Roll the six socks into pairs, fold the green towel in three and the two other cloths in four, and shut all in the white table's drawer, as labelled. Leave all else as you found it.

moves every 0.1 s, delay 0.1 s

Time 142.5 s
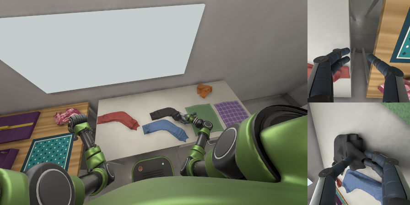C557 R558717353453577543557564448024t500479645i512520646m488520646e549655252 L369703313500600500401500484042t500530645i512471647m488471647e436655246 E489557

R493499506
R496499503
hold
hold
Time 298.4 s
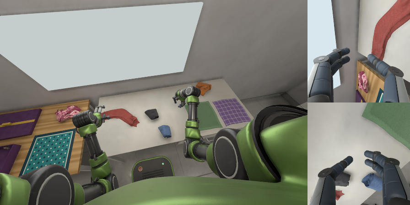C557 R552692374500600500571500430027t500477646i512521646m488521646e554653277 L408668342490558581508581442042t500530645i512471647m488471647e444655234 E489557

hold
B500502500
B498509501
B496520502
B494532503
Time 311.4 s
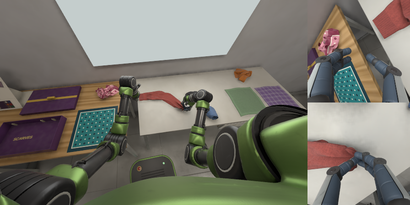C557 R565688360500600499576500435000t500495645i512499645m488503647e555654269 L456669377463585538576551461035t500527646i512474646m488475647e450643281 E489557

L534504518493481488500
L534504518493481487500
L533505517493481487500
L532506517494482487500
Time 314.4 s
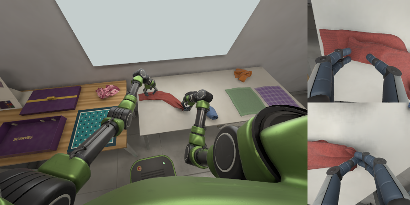C557 R565688360500600499576500435000t500495645i512499645m488503647e555654268 L493685395500600500598500518035t500527646i512474647m488475647e458620307 E489557

L500514498
L500511499
L500508499
hold
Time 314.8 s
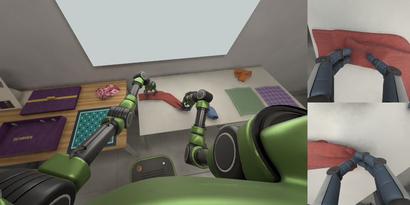C557 R565688360500600499576500435000t500495645i512499645m488503647e555654268 L493689394500600500598501517035t500527646i512474647m488475647e458619308 E489557

hold
hold
Lt500495500i500504500m500504500
Li500505500m500505500
Lt500495500
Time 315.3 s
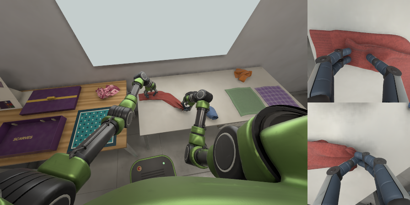C557 R565688360500600499576500435000t500495645i512499645m488503647e555654268 L493691395500600500598500517034t500526646i512474647m488475647e458619308 E489557

Lt500495500i500505500m500505500
Lt500495500i500505500m500505500
Lt500495500i500505500m500505500
Lt500494500i500505500m500505500
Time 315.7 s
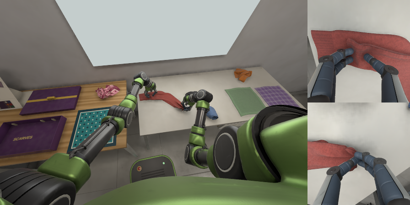C557 R565688360500600499576500435000t500495645i512499645m488503647e555654268 L493691395500600500598500517022t500520646i512480647m488481647e458619308 E489557

Lt500494500i500505500m500505500
Lt500494500i500505500m500505500
Lt500494500i500505500m500505500
Lt500494500i500505500m500505500
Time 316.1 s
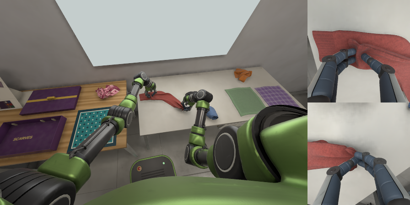C557 R565688360500600499576500435000t500495645i512498645m488503647e555654268 L493691395500600500598500517010t500514646i512486647m488486647e458619308 E489557

Lt500494500i500505500m500505500
Lt500493500i500506500m500506500
Lt500493499i500506500m500506500
Lt500496498i500507499m500507499
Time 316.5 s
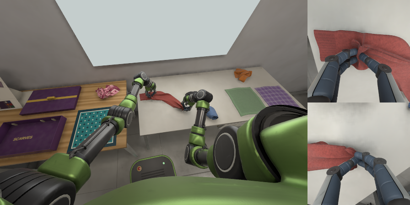C557 R565688360500600500576500435000t500494645i512498645m488503647e555654268 L493690395500600500598500517002t500509647i512490647m488491647e458619308 E489557

Lt500497498i500508499m500508499
Lt500495498i500504498m500504498
L499500498t500485493i500510495m500510495
Lt500476487i500516491m500516491
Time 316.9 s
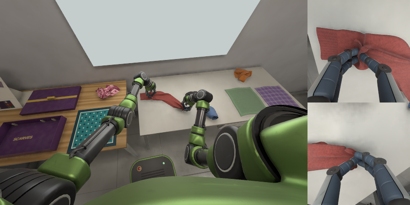C557 R565688360500600499576500435000t500495645i512498645m488503647e555654268 L493690395500600500598500517000t500509647i512492648m488493648e458619308 E489557

Lt500470482i500522488m500522488
Lt500472483i500521489
Lm500521489
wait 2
R499496500 L499496499
R499493501 L499492499
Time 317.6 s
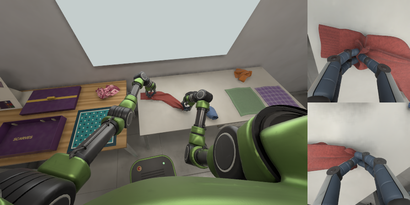C557 R565688360500600500576500435000t500494645i512498645m488503647e555654268 L493690395500600500598500517000t500507646i512493647m488494647e458619308 E489557

R498489502 L499487500
R497487502 L499483501
R497485503 L499481501
R497485503 L499480501
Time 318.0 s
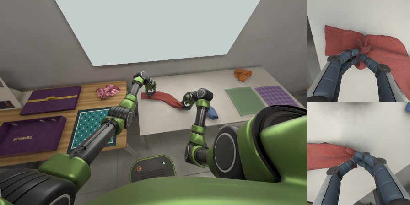C557 R564685361500600500576500435000t500495645i512498645m488503647e555654270 L493687395500600500599500517000t500507646i512493647m488494647e458619308 E489557

R497485503 L499480500
R497486503 L499480500
R497487502 L499483500
R498490502 L499488500
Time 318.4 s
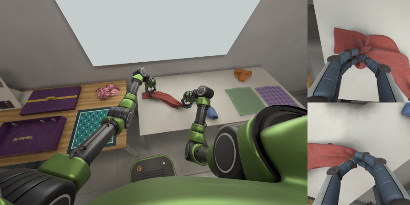C557 R563680362500600499576500435000t500495645i512498645m488503647e556654272 L493680395500600500598500517000t500507646i512493647m488494647e458620308 E489557

L499493500
R499497500 L499496499
hold
hold
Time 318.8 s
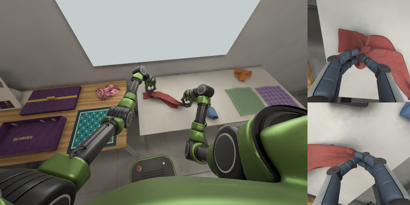C557 R563678363500600500576500435000t500495645i512498645m488503647e556653273 L493678396500600500598500517000t500507646i512493647m488494647e458619308 E489557

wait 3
R499499498
hold
hold
R499499499
hold
hold
R499500499 L499502498
R499502499 L499506498
R499504499 L498511497
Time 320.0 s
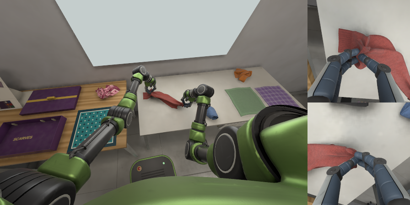C557 R563678363500600500576500435000t500495645i512498645m488503647e556654273 L493678396500600500598500517000t500507646i512493647m488494647e458619308 E489557

R499505499 L498514497
R499505499 L498516497
R500505499 L498516497
R500506499 L498516496
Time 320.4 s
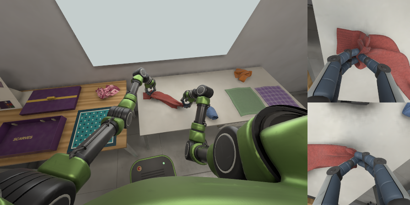C557 R563680363500600499576500435000t500495645i512498645m488503647e556654273 L492683395500600500599501517000t500507646i512493647m488494647e458620308 E489557

R500506499 L498515496
R499505499 L498513496
L498510498
R499501499
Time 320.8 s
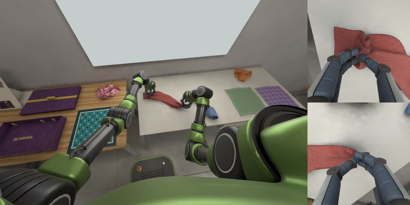C557 R563683363500600499576500435000t500495645i512498645m488503647e556654272 L492689395500600500598500517000t500507646i512493647m488494647e458620307 E489557

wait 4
Lt500473484
Lt500479488i500515492m500515492
Lt500497496i500500497m500500497
Lt500515499i500485499m500485499
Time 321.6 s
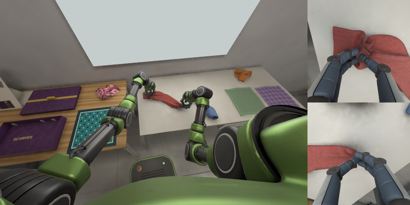C557 R563683363500600499576500435000t500495645i512498645m488503647e556654272 L492689395500600500598500517000t500507646i512493647m488494647e458620308 E489557

Lt500520500i500481500m500481500
Lt500522501i500480501m500481501
L500499498t500511501i500490501m500490501
Lt500503500i500497500m500497500
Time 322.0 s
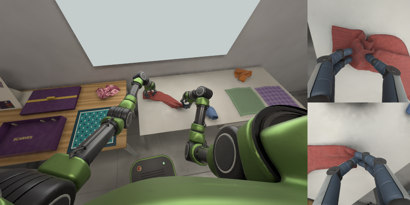C557 R563683363500600499576500435000t500495645i512498645m488503647e556654272 L492690395500600500598500517037t500528645i512474646m488474647e458620308 E489557

hold
Lt500496499i500503499m500503499
Lt500493498i500506499m500506499
Lt500491497i500507498m500508498
Lt500494498i500505499m500506499
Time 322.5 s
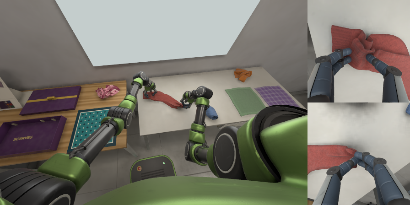C557 R563683363500600499576500435000t500495645i512498645m488503647e556654272 L492690394500600500598500517031t500525645i512476646m488476646e458620307 E489557

Lt500498500i500502500m500503500
Lt500501502i500500501m500500501
Lt500502502i500499501m500499501
L499498499i500499501
L499495499
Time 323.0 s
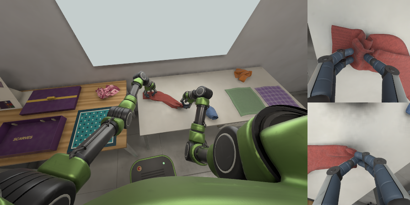C557 R563683363500600499576500435000t500495645i512498645m488503647e556654272 L492690394500600500598500517024t500521645i512479646m488481646e458620307 E489557

L499492499
L499488498t500501500
L499486498t500502501i500499501m500497501
L499487498t500505501i500496501m500494501
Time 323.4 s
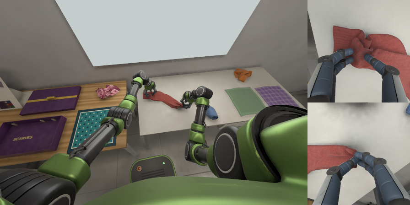C557 R563683363500600499576500435000t500495645i512498645m488503647e556654272 L492687394500600500599500517024t500521645i512479646m488481646e458620307 E489557

L499491499i500496500
L499495499m500496500
hold
hold
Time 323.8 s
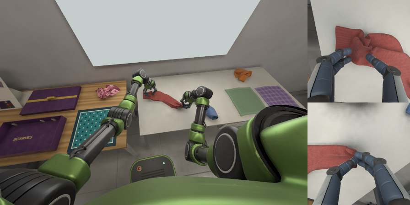C557 R563683363500600499576500435000t500495645i512498645m488503647e556654272 L492684395500600500598500517034t500526646i512475646m488475647e457621307 E489557

hold
L500498495
L500498491500501500500
L500499486
L499498484500502500500
L499499482
